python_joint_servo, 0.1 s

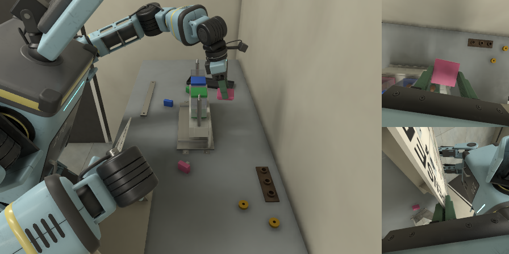R joints 143 78 -102 115 -35 95 -37, 331 -289 246, -41 57 -71, -87 0 50, 3. L joints 139 24 -100 77 98 -82 45, 628 125 238, 26 -4 -96, -13 -99 0, 57. Torso joints 394. Base. Camera 511 -678 690, 0 80 -60, 100 0 0
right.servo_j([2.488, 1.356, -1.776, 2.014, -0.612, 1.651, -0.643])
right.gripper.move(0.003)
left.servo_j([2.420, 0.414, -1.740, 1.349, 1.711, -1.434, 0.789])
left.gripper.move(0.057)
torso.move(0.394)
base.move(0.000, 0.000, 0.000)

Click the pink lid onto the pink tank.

right.servo_j([2.487, 1.356, -1.777, 2.015, -0.612, 1.650, -0.643])
right.gripper.move(0.000)
left.servo_j([2.460, 0.521, -1.744, 1.408, 1.724, -1.472, 0.763])
left.gripper.move(0.047)
